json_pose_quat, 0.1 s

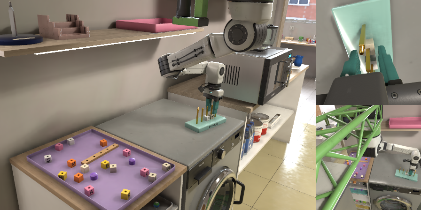R 623 -346 74, 0 1 -100, -99 12 0, 33. Base. Camera -88 896 624, 62 -70 -35, -74 -67 3
{"arm": {"position": [0.623, -0.346, 0.074], "rotation": [0.004, -0.663, 0.749, 0.002], "gripper": 0.033}, "base": [0.000, 0.000, 0.000]}

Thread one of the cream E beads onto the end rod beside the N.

{"arm": {"position": [0.624, -0.342, 0.122], "rotation": [0.004, -0.668, 0.744, 0.003]}}
